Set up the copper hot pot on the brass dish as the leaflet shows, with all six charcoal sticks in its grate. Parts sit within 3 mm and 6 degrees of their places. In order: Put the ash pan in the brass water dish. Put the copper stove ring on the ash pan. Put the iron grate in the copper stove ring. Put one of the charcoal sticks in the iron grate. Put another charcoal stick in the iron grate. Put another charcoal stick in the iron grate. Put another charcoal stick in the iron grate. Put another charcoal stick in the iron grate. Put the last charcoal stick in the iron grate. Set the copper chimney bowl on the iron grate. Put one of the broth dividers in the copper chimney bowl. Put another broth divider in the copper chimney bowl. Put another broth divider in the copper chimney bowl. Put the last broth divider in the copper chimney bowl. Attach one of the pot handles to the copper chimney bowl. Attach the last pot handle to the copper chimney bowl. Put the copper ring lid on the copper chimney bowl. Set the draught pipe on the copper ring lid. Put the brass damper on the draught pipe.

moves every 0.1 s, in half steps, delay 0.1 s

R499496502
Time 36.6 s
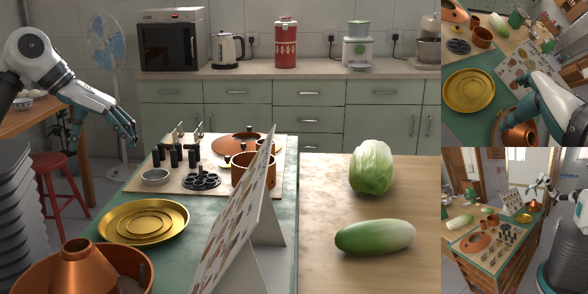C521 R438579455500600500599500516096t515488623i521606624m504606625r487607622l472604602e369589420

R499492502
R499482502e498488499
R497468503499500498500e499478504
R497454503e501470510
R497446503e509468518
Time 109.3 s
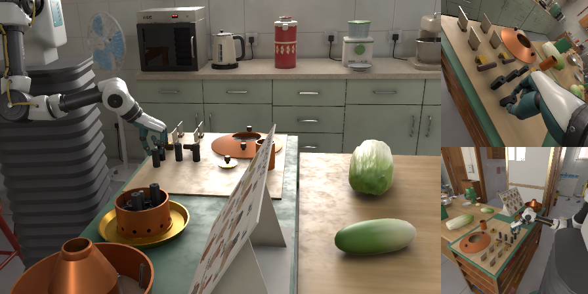C521 R443630573500600500594500535010t515527624i516562626m506544574r490540566l479539559e343588570

R510470483t504532487i506470486l501500497
R518460462i505472486m500500497r500500497
R529450434i505471486m500500497r500500497l501500497
R533444410m500500497r500500497
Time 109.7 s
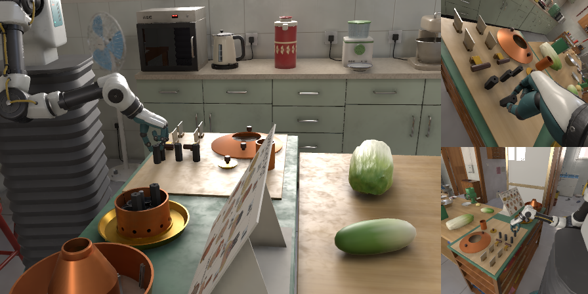C521 R446625569500600500594500535007t515530624i516560625m507544571r490540563l479539556e344586565

R535440395m500500497r500500497l500500498
R529442388m500500497r500500497l500500498
R521444384
R517448383m500500497r500501498l500501498
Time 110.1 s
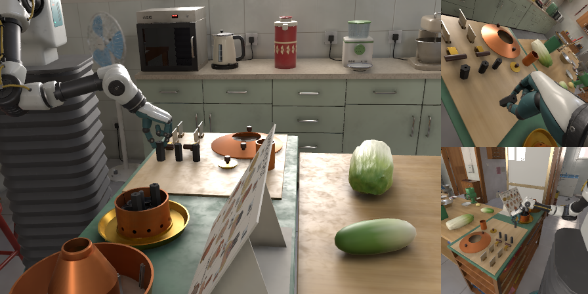C521 R452614548500600500594500535007t515530624i516560625m507544567r491540559l479539553e350574548

R513450382500500500500
R508454381m500500497r499501498
R503458379
R499462378m500501498r499501499l500501499
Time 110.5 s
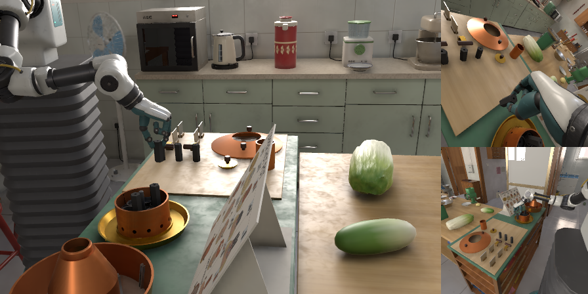C521 R454606525499600500594500535007t515530624i516560625m507544564r490541557l479540552e355560536

R494468375
R488474377
R480490391r500502499l500501500
R474506414
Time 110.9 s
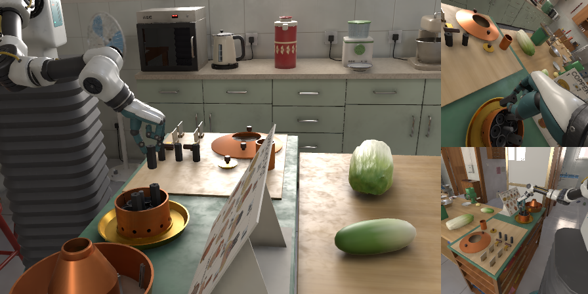C521 R453601501500600500594500535007t515530624i516560625m507545562r490542556l478541551e362552532

R478532450
R486550481
R494556502
R497548505
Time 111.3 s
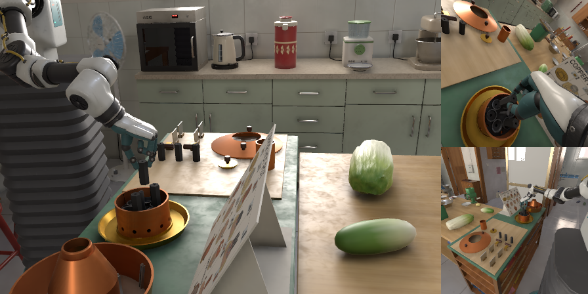C521 R450608492500600501594500535007t515530624i516560625m507545562r490543556l478542551e370550534

R499528504
R499510504
hold
hold
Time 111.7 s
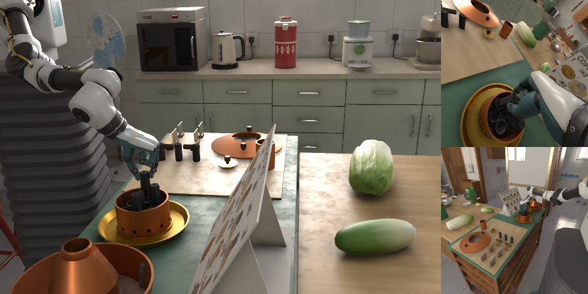C521 R450614492500600500594500535007t515530624i516560625m507545562r490543556l478542551e373551537

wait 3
R493494506
hold
R493494506
hold
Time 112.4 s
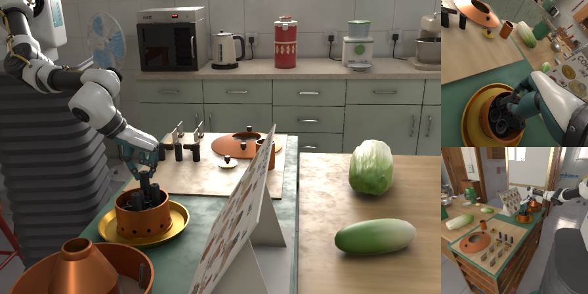C521 R450614492499600500594501535007t515530624i516560625m507545562r490543556l478542551e372552536

hold
hold
R497496503499504498500
R499500502499508498500
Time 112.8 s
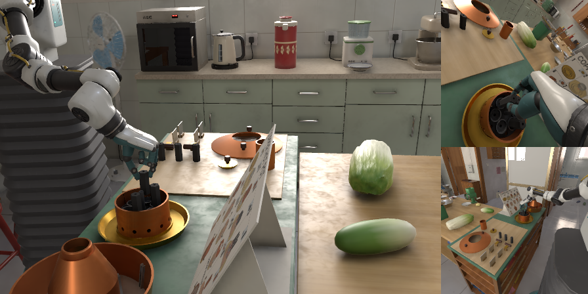C521 R450613492500600500594500535007t515530624i516560625m507545562r490543556l478542551e372552536

R499508502499508498500t505530488
R499514504499506498500
R497518505499504498500
R497520505
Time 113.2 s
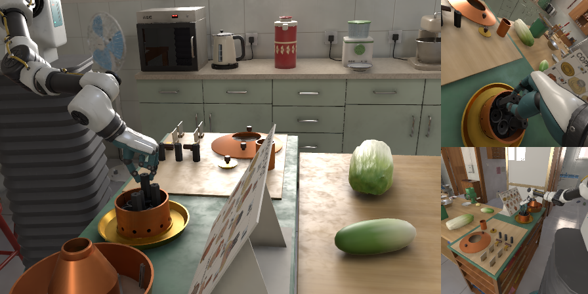C521 R450616492501600500595499531007t516530624i516560625m507545562r490543556l478542551e370553536

R497516505
R497510505
R497502505
hold
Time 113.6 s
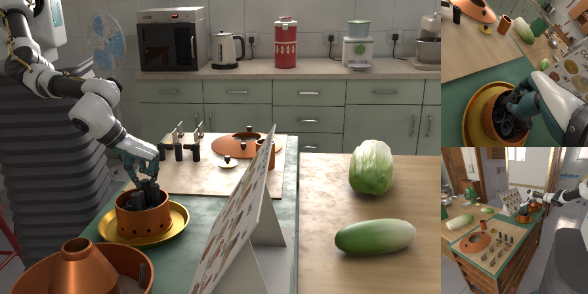C521 R450620492501600500595499530007t516530624i516560625m507545562r490543556l478542551e372554537

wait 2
Rt502516495i502485494
Rt501500500i500499500
Rt500498500i500502500
Rt500496500i500504500
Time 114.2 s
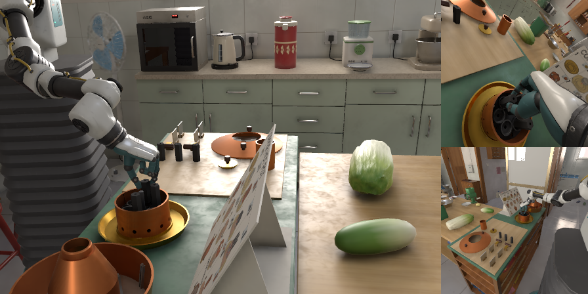C521 R450620492501600500595499530009t516529624i516561625m507545562r490543556l478542551e372554538

Rt499491500i500511500m500500502r500499502l500499501
Rt499489500i500513500m500498507r500497503l500500503
Rt499493500i499509500m500499508r500499505l500499503
Rm500499507r500499503l501498506
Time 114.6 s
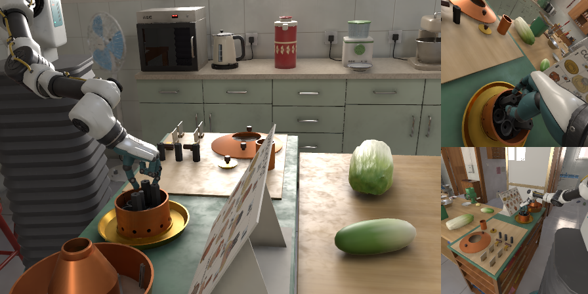C521 R450620492501600500595499530022t516521624i516571625m507544565r490542557l478541552e372554538

Rm499500505r500501505
Rr500499505l500500503
R497484503m500500502l500500502
R497466503r500499503
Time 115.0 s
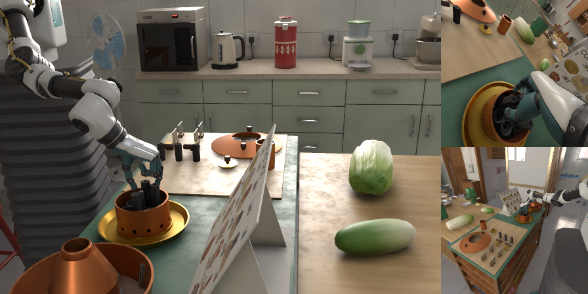C521 R450620492501600500595499530026t515518624i515575625m506543573r490541563l478539558e372554538

R501446512
R508436527m500500501l501500501
R516440556500498500500
R519456590
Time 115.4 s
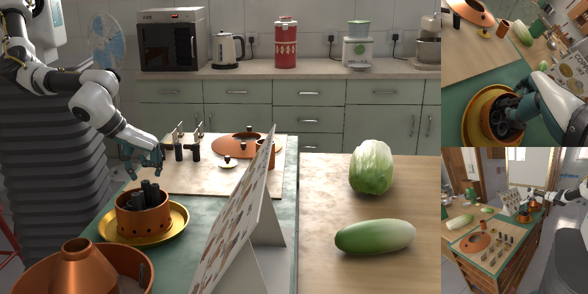C521 R451612494501600500595499530026t515518624i515575625m506543574r490540566l478539559e367553535

R520476617501496502500
R517492628
R518500630
R515506629
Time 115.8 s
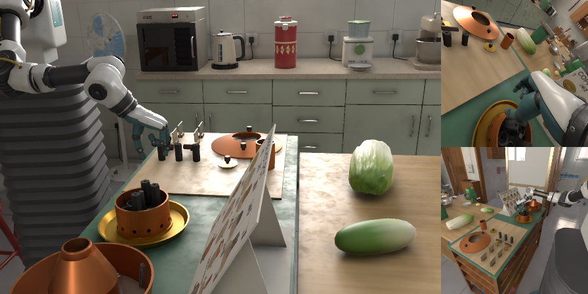C521 R455607513500600499595500532026t515518624i515575625m506543574r490540566l479539560e359556534

R515512629502498499500
R513514627
R513518627
R512520625500498500500
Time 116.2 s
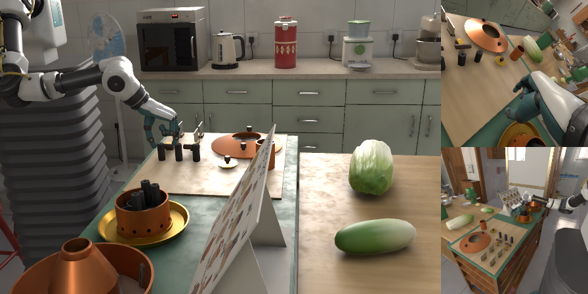C521 R458609537500600500595500533026t515518624i515575625m506543574r490540566l479539560e357567542

R513522627
R510524626
R510528624500498500500
R508532618
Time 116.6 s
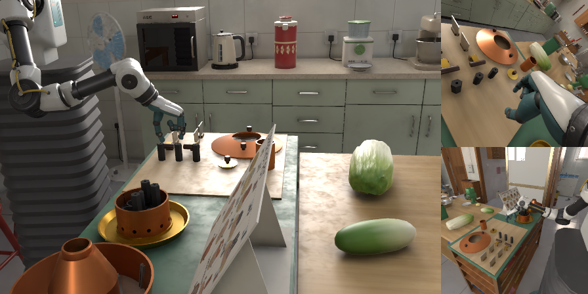C521 R460613560500600500594500533026t515518624i515575625m506543574r490540566l479539560e360581560

R505530600500496500500
R501528577
R498520546
R498512521
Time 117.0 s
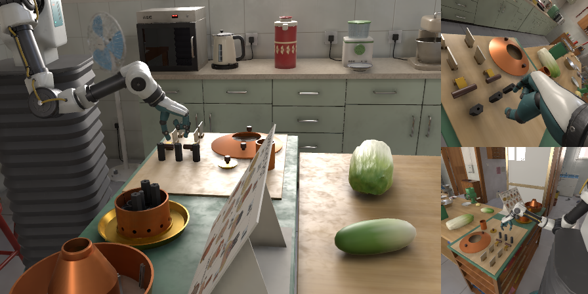C521 R461620579500600500594500535026t515518624i515575625m506543574r490540566l479539560e363589580

R500502506
hold
hold
hold
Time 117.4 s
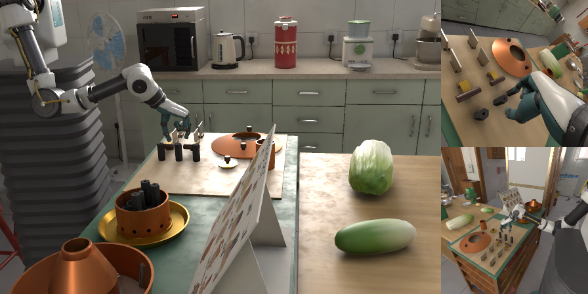C521 R461621582500600500594500535026t515518624i515575625m506543574r490540566l479539560e362589583

hold
R500498500
hold
hold
R500498500
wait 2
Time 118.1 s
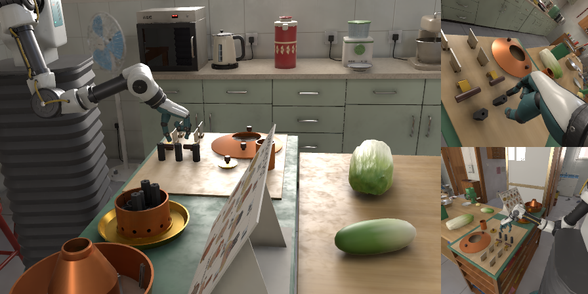C521 R461622581500600500594500535026t515518624i515575625m506543574r490540566l479539560e363589583

R496518514498500501500t500504500i500495500
R492538523
R492546523t500504500
R495530512t500504500i500495500
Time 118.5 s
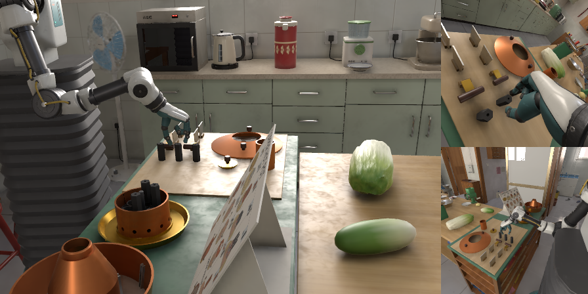C521 R460627584500600500594500535021t515521624i515571625m506543574r490540566l479539560e362590585

R499514502
R498504501t500503500i500495500
Rt500503500i500495500
Rt500503500i500495500
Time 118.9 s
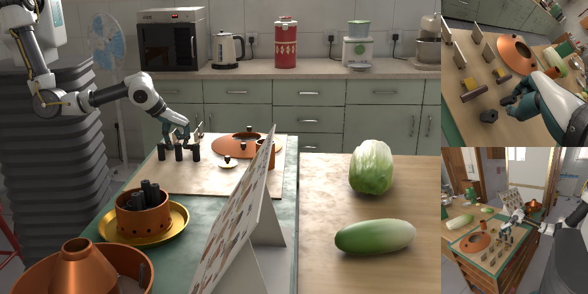C521 R460630584500600500594500535015t515525624i515566625m506543574r490540566l479539560e361591587

Rt499503500i500495500
Rt500504500i501495500
Rt500504500i501495500
Rt501505499i501494498r500500499
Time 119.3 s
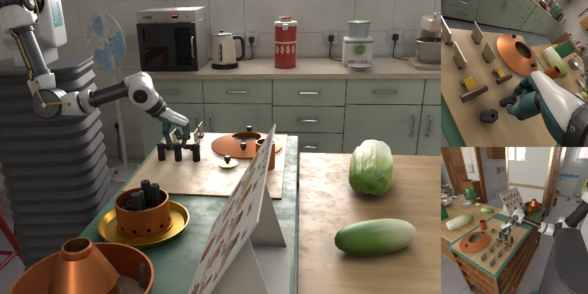C521 R460630584500600500594500535010t515527624i516562626m506543574r490540566l479539560e361591587

R499492502t502517495i503482493m500500497r500500497l500500498
R500484500500502500500t503529489i505472487
R499468488500508500500t503531487i505471485m500500497r500500497l501500497
R496454472500516500500t503532487i505470485m500500497r500500497
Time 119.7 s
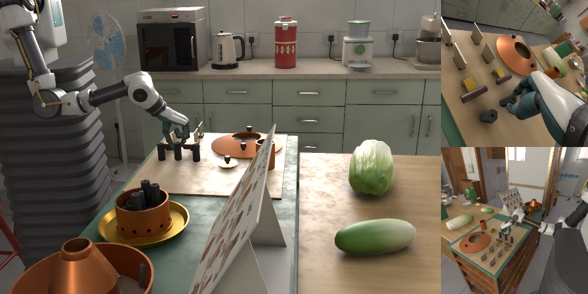C521 R460628584500600500594500534007t515529624i516560625m506543572r490540564l479539558e361591587

R496442447500524500500m500500497r500500497l501501498
R495434423500530500500m500500497r500500497l500500498
R494430404500532500500t505531487m500500497r500500497l500500498
R494434398500530500500
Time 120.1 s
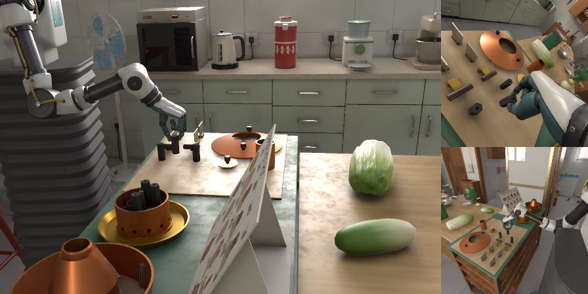C521 R460618573500600500598500519007t514530624i517560625m507543568r490540561l479540555e360589579

R497438393498530501500m500500497r500501497l500501498
R497444393498528501500
R498446390500528500500m500500497l500501498
R496450389500526500500
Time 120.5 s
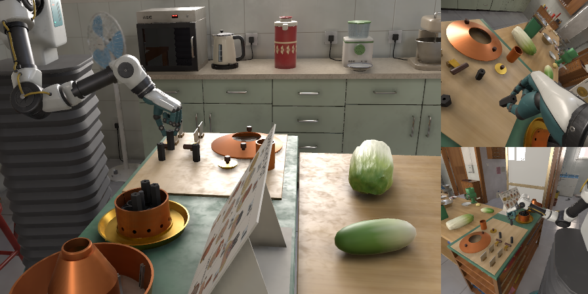C521 R459607552500600499600500500007t515530624i517560625m507544565r490541558l478541553e359581561

R497454385500526500500m500501498r500501499
R496458383498526501500
R496462383500526500500
R497466385500526500500t505531487r499501499l500501499
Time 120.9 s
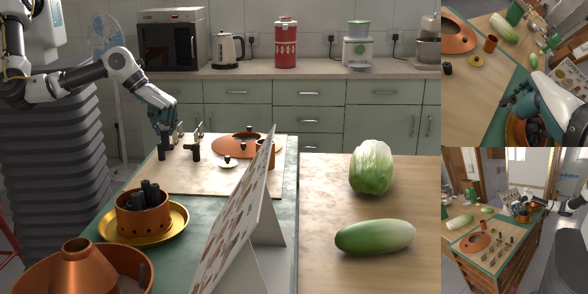C521 R459599530499600500598501483007t515530624i517560625m507544563r490541557l478541552e357569544

R496470383499528498500
R496476381498528499500
R494484381498530501500
R492492382498530501500
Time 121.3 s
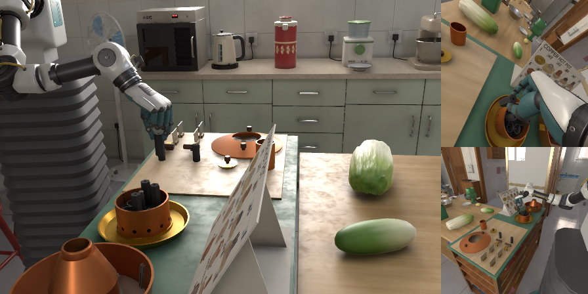C521 R458595507500600500594500465007t515530624i517560625m507545563r490542556l478542551e358559536

R489504380498534501500
R487520387498536501500
R487538410500534500500
R488550437498528501500
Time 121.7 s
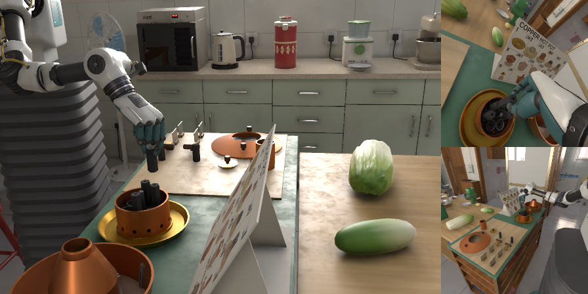C521 R456597484499600500584501445007t515530624i517560625m507545563r490542556l478542551e364556536

R491558469498518501500t506531487i505470485m500501500r500501500
R495558491
R497554503
R499546504
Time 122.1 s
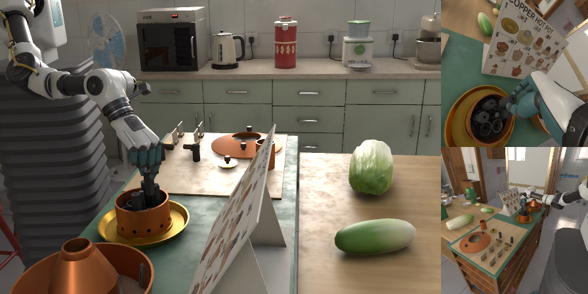C521 R455608478499600500577501437008t517530624i516560625m507545563r490543556l478542551e371558540

R497528505
R499510504
hold
hold
